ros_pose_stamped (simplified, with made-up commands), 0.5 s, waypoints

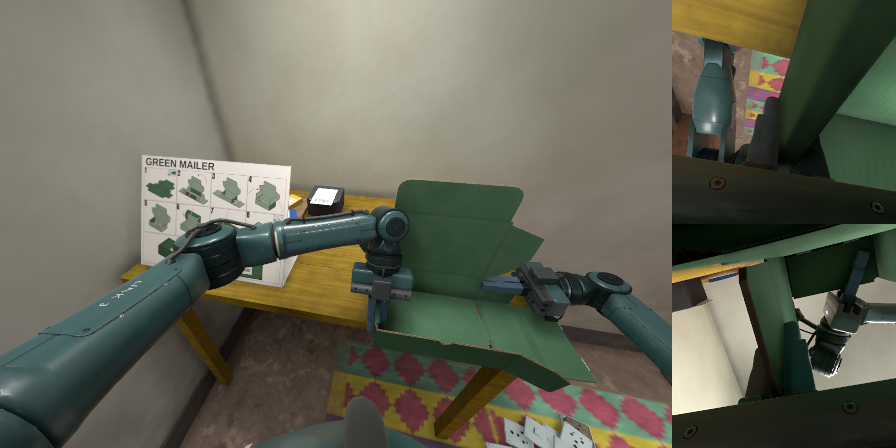R 481 -296 841, 10 99 -13, -100 10 0, 3. L 371 -45 816, -43 4 -90, -8 -100 0, 9. Base. Camera 116 9 1243, 81 8 -58, 10 -100 0
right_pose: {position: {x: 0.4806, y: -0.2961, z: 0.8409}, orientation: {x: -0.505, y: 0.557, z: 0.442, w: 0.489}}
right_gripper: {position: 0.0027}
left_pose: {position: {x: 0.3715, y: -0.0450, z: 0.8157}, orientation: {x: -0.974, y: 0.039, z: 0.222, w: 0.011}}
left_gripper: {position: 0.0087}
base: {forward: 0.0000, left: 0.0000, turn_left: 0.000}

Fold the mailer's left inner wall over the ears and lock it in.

right_pose: {position: {x: 0.4806, y: -0.2961, z: 0.8369}, orientation: {x: -0.505, y: 0.558, z: 0.442, w: 0.489}}
right_gripper: {position: 0.0002}
left_pose: {position: {x: 0.3690, y: -0.0456, z: 0.7916}, orientation: {x: -0.969, y: 0.039, z: 0.245, w: 0.013}}
left_gripper: {position: 0.0073}
